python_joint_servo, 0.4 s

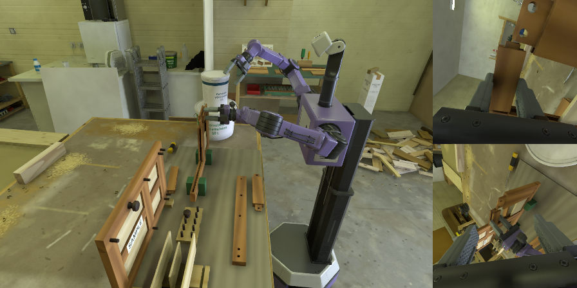R joints 153 64 63 105 96 80 71, 513 -227 452, 58 42 -70, -55 -43 -72, 94. L joints 114 14 67 102 -12 97 -3, 628 -20 317, 100 0 -1, -1 -10 -100, 39. Torso joints 785. Base. Camera 453 1203 866, 9 -86 -51, -100 -10 0
right.servo_j([2.673, 1.113, 1.107, 1.824, 1.684, 1.404, 1.247])
right.gripper.move(0.094)
left.servo_j([1.983, 0.239, 1.170, 1.783, -0.214, 1.685, -0.056])
left.gripper.move(0.039)
torso.move(0.785)
base.move(0.000, 0.000, 0.000)

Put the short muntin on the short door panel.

right.servo_j([2.674, 1.114, 1.107, 1.826, 1.683, 1.404, 1.248])
left.servo_j([1.969, 0.257, 1.170, 1.798, -0.231, 1.688, -0.067])
left.gripper.move(0.029)
base.move(0.000, 0.000, 0.001)
